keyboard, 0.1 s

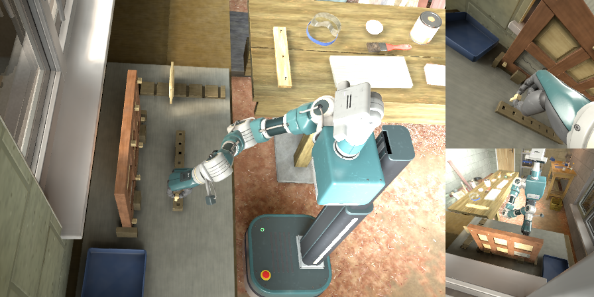R -8 1478 657, -9 100 -1, -100 -9 -1, 1, tips 16 36 124, 16 60 125, 6 44 68, -10 40 62, -19 36 59. Base. Camera 1615, 8 86 50, 100 -10 0

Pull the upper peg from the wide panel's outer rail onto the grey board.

> d1 f10 w1 l1 x1
